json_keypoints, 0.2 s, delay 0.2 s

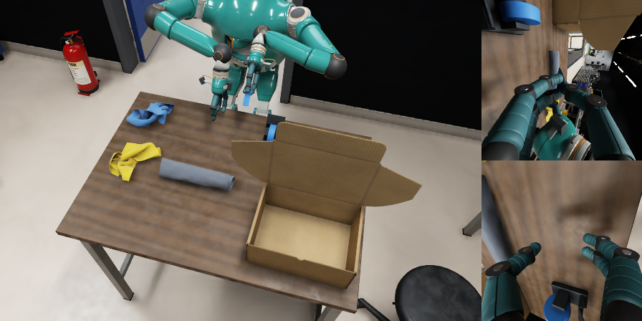R 572 3 79, 36 -1 -93, -93 5 -36, 64, tips 0 -41 145, 12 40 146, -12 40 147. L 537 116 193, 93 0 -38, 38 -4 93, 0, tips 0 2 145, 12 -6 147, -12 -2 146. Base. Camera 1575 344 1184, -58 -14 -80, -25 97 1
{"right": {"points": [528.7, 4.4, 191.3, 611.5, 1.4, 94.8, 533.2, 5.6, 64.2], "thumb": [0.0, -41.4, 145.3], "index": [11.5, 40.2, 146.3], "middle": [-11.5, 39.7, 146.7]}, "left": {"points": [425.6, 116.4, 238.5, 540.6, 115.5, 202.6, 533.1, 116.3, 184.1], "thumb": [0.0, 2.0, 145.5], "index": [11.5, -5.9, 147.3], "middle": [-11.5, -2.4, 146.2]}, "base": [0.0, 0.0, 0.000]}

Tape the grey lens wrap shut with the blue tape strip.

{"right": {"points": [528.6, 4.5, 191.3, 611.6, 1.5, 94.8, 533.0, 5.7, 64.1], "thumb": [0.0, -41.5, 145.3], "index": [11.5, 40.6, 146.1], "middle": [-11.5, 40.5, 146.7]}, "left": {"points": [426.3, 117.4, 237.8, 541.1, 116.4, 201.7, 533.6, 117.2, 183.2], "thumb": [0.0, -11.6, 138.2], "index": [11.5, 6.6, 141.6], "middle": [-11.5, 6.8, 141.6]}, "base": [0.1, 0.0, 0.000]}
